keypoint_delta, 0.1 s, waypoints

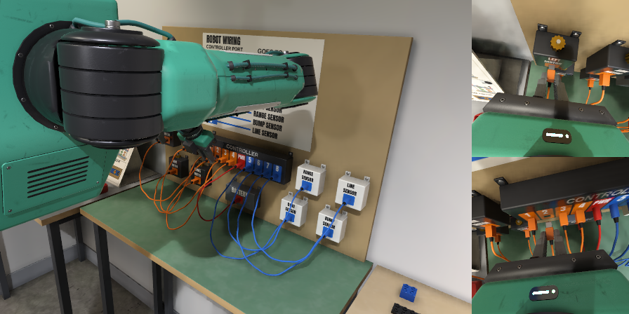R -70 387 1030, 35 82 46, 79 0 -62, 15. L -259 386 1197, 35 82 46, 78 1 -62, 15. Base. Camera 1385, 2 35 94, 100 -5 0

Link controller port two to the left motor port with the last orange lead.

R500500500511500491487500510 L506499509490500509513500490 B500500500
